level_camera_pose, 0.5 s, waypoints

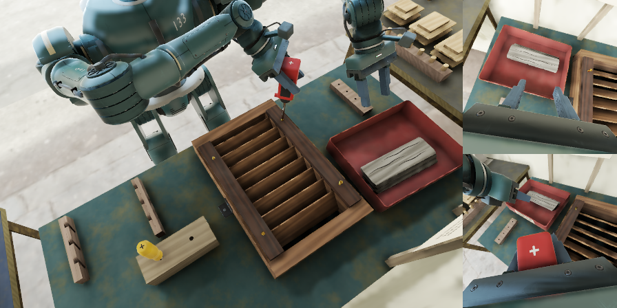R 120 501 482, 67 71 -22, -31 0 -95, 42. L 325 553 466, 30 82 -49, -86 0 -51, 56. Base. Camera 743, -7 87 49, 100 8 0
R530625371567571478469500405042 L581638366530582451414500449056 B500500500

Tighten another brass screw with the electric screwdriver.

R530625371567571479470500404032 L582639366529582451414500449056
